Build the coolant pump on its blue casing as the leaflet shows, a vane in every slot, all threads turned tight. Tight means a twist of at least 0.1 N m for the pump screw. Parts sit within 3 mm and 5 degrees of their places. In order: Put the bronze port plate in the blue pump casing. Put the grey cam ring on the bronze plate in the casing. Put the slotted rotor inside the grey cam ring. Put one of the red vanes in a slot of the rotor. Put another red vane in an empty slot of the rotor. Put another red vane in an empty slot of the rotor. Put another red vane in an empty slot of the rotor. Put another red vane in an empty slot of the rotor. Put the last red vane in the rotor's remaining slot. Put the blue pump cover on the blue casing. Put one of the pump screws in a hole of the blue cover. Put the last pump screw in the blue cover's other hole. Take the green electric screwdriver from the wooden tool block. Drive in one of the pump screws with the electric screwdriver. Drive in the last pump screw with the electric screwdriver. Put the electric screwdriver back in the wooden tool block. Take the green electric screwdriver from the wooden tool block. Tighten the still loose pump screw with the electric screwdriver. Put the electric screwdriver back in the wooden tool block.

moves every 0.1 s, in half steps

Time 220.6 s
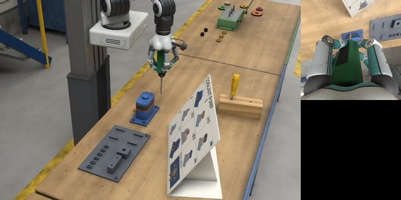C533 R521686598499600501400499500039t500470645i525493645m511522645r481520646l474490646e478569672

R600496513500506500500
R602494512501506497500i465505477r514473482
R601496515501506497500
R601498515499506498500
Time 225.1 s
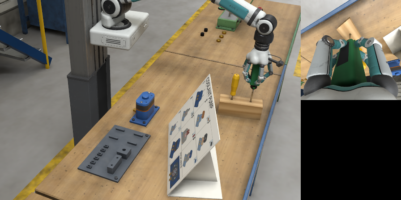C533 R621707610498600502402498521039t500470645i526491646m515521645r485521646l475492646e536616656

R498530501
R496530500
R496528500
R497520499
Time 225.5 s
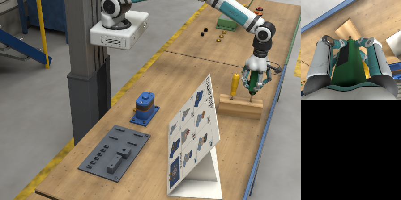C533 R621715610498600502402497521039t500470645i526491646m515521645r485521646l475492646e537618655

R498514501
R498508501
R498504501
R497500499
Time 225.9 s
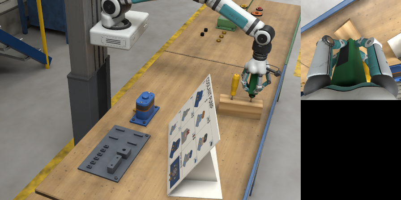C533 R621718610498600502402498521039t500470645i526491646m515521645r485521646l475492646e538620655

hold
hold
Ri464506476m496473486r509473484l537507475
Rt500523487i472506484m493480490r510481489l529506483
Rt500508497i489502496m499493498r503492497l511502496
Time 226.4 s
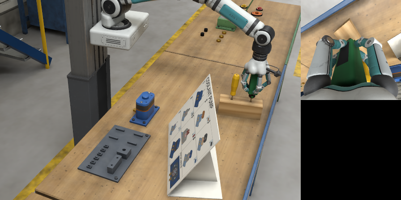C533 R621718610498600502402498521039t500470645i526491646m515521645r485521646l475492646e538620655

Rt500499500i499500500m501500500r499500500l500500501
Ri500500499r499500500l499500500
R498498501i500500499m500500499
Rt500500499m500500499r499500499l500500499
Rt500498499i501499499m502502499r498502499l498499499
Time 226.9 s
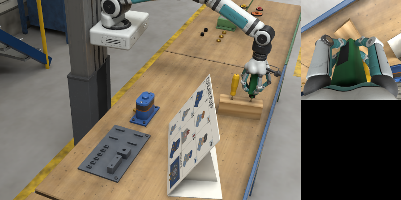C533 R621718610498600502402498521043t500467646i529491646m516523646r484523646l473491646e538620655

Rt500493500i508497500m506507500r493507500l492497500
Rt500490501i512496500m509511501r491510501l488496500
Rt500493501i509497500m506508501r494508501l490497500
Rt500497500i504499500l495498500
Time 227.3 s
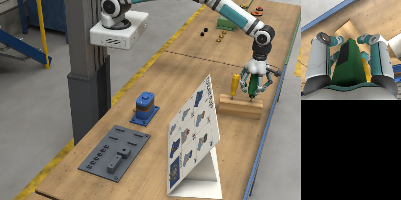C533 R621718610498600502402498521064t500458646i538487646m523532646r477532646l463488646e538620655

Rt500501500
hold
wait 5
R497494499
R497470499
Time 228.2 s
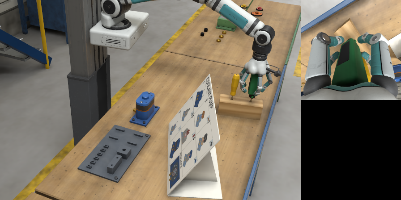C533 R621718610498600502402498521065t500459646i539487646m524533646r476533646l461487646e538620655

R497442499
R497420499
R499410498
R500408500
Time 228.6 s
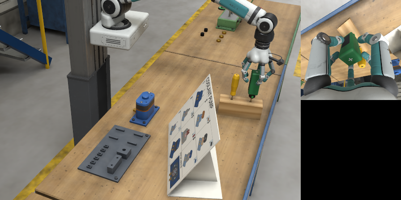C533 R621702610498600502402498521065t500459646i539487646m524533646r476533646l461487646e535614656

R500414500
R499430498
R499450498
R497472499
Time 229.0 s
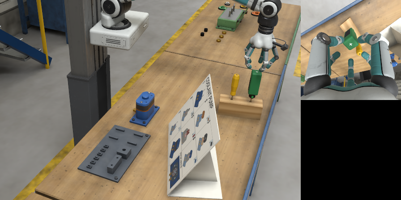C533 R621687609498600502402498521065t500459646i539487646m524533646r476533646l461487646e534611657

hold
hold
hold
hold
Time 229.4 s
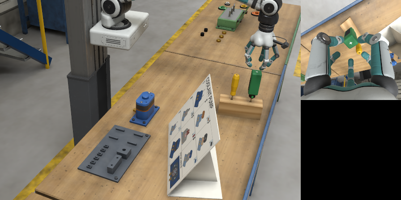C533 R621686609498600502402498521065t500459646i539487646m524533646r476533646l461487646e533611657

hold
hold
hold
hold
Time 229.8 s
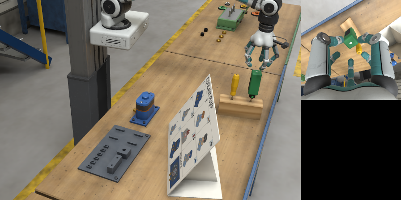C533 R621686609498600502402498521065t500459646i539487646m524533646r476533646l461487646e533611657

done
